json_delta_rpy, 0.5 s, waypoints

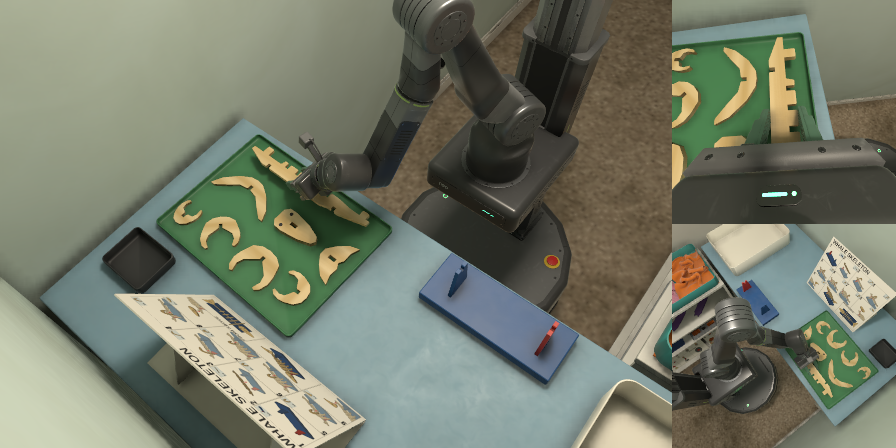R 433 -302 50, -1 -70 -71, -100 2 0, 39. Base. Camera 951 363 1185, -36 -39 -85, -65 75 -7

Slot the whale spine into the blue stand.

{"arm": {"position": {"x": -9.9, "y": 18.0, "z": 22.3}, "rotation": {"roll": 3.8, "pitch": -0.5, "yaw": -4.7}, "grip": 0.24}}
